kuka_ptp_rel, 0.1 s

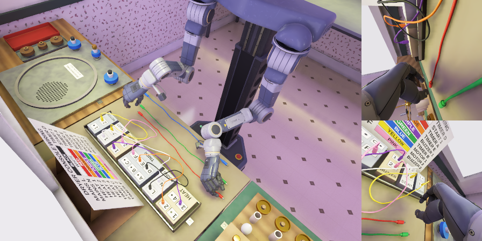R joints -11 22 -6 104 -30 -97 18, 495 -196 116, -6 -26 -96, 95 -31 2, 10, tips 15 29 124, 16 64 125, 7 44 74, -10 40 66, -21 39 59. L joints 11 3 -23 93 -58 -66 6, 478 321 33, -1 82 -57, -100 -4 -3, 10, tips 15 -29 124, 15 -65 125, 7 -43 74, -10 -40 66, -21 -39 59. Torso joints 575. Base. Camera 883 437 920, -47 -41 -78, -71 70 7

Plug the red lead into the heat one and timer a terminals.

R: PTP_REL {A1 -0.42, A2 -1.74, A3 -1.44, A4 0.14, A5 -2.43, A6 0.43, A7 -1.47}
R: GRIP(10.2)
